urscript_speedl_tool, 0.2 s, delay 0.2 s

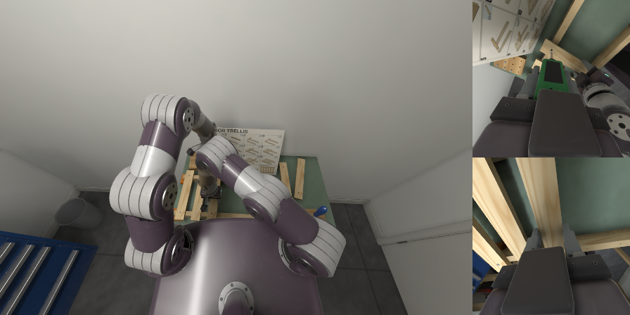R -118 838 303, 0 100 1, 100 0 -5, 44. L -113 683 440, 0 100 -1, 29 -1 -96, 46. Base. Camera 905, 0 83 56, 100 0 0

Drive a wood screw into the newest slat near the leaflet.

speedl(in_tool([0.000, 0.000, 0.000, 0.00, 0.00, 0.00]), a=5) # right
rq_move(162) # right
speedl(in_tool([0.000, 0.001, 0.024, 0.02, 0.00, 0.03]), a=5) # left
rq_move(156) # left
set_base([0.000, 0.000, 0.00])
